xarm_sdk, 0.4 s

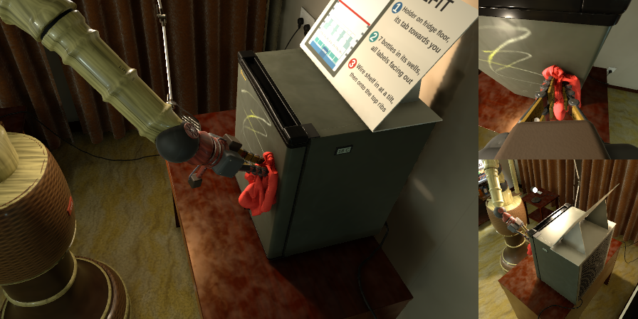R 750 -201 1123, 70 31 -65, 40 -92 -1, 14. Base. Camera 561 -840 1780, 15 71 -69, 98 -17 5
arm.set_servo_cartesian([750.2, -201.4, 1122.8, -179.0, -49.6, 22.5])
arm.set_gripper_position(93)
base.move(0.0, 0.0, 0.0)

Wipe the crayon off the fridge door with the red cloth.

arm.set_servo_cartesian([740.1, -94.4, 1129.2, -180.4, -49.9, 23.0])
arm.set_gripper_position(54)
base.move(0.1, -0.2, 0.0)
